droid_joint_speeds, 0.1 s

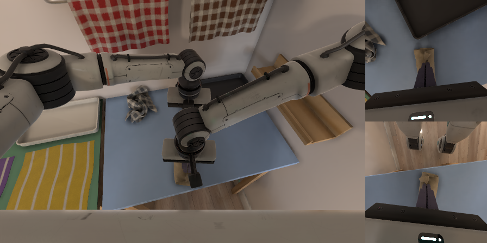R joints 90 12 -116 114 78 -67 108, 310 -16 52, 2 0 -100, 4 100 0, 2. L joints 80 4 -100 70 86 -78 -116, 481 -19 58, -2 0 -100, -6 -100 0, 2. Torso joints 377. Base. Head 0 56. Camera 141 0 573, 56 0 -83, 0 -100 0

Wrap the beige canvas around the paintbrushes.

[-0.06, -0.13, 0.02, -0.14, 0.01, -0.01, 0.00, 1.00, -0.03, 0.13, -0.01, 0.08, -0.03, 0.03, -0.05, 1.00, 0.000, 0.000, 0.000, 0.00, 0.00, 0.00]
